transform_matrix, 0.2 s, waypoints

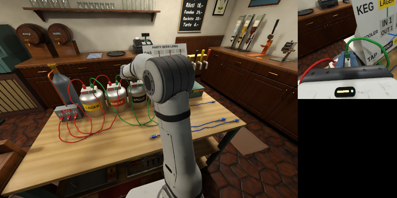R 732 22 1064, 77 -40 -49, -46 -89 0, 15. Base. Camera 8 129 1396, 78 -20 -60, -24 -97 0
matrix: 0.437 -0.463 0.771 0.732 -0.232 -0.886 -0.401 0.022 0.869 -0.003 -0.495 1.064; gripper: 0.015
base: 0.000 0.000 0.000

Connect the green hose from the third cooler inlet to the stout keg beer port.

matrix: 0.443 -0.469 0.764 0.732 -0.235 -0.883 -0.406 0.022 0.865 0.001 -0.502 1.059; gripper: 0.000
